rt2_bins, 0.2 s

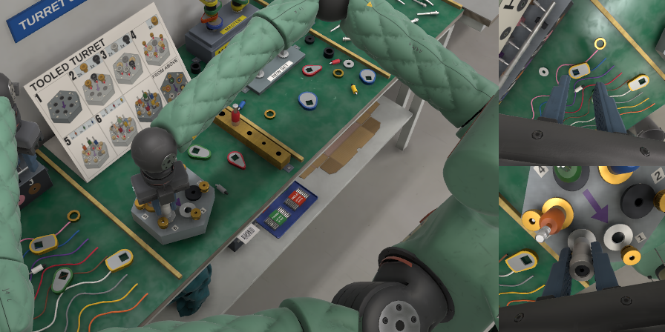R 586 321 100, 0 0 -100, -32 -95 0, 23. L 785 513 231, 0 0 -100, -82 -57 0, 29. Base. Camera -23 643 1198, 42 -40 -82, -67 -74 2

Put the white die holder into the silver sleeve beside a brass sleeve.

0 128 128 124 128 128 128 255 128 128 128 128 128 128 187 128 128 128
